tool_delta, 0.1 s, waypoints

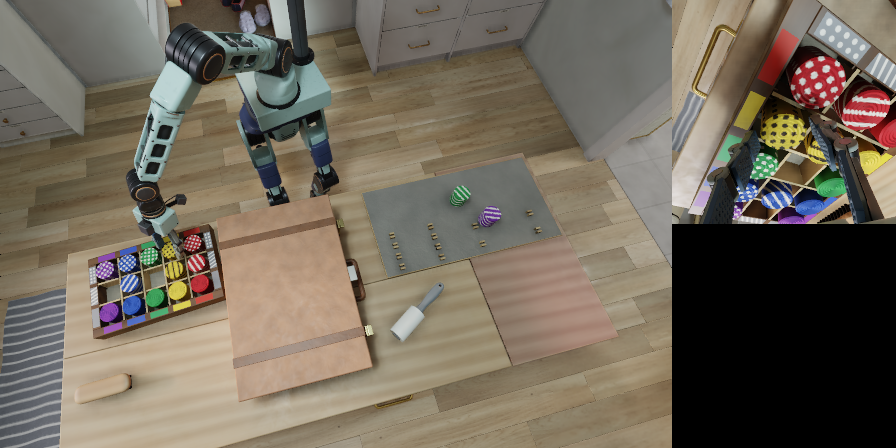R -527 1037 340, -14 95 -28, 89 0 -45, 67. Base. Camera 1116, -1 93 37, 100 1 0

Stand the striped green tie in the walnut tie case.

R496500488500501498500 B500499500
